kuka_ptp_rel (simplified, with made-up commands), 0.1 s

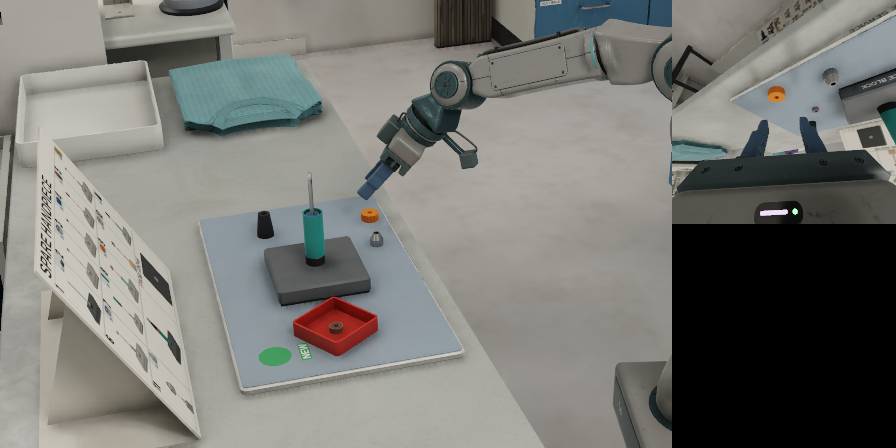R joints 19 4 -11 106 22 33 -31, 550 -236 81, 62 -15 -77, 24 97 0, 44. Torso joints 232. Base. Camera 529 1363 852, 4 -88 -47, -100 -2 -5

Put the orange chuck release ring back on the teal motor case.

PTP_REL {A1 0.02, A2 0.02, A3 -0.04, A4 0.02, A5 0.10, A6 -0.03, A7 -0.14}
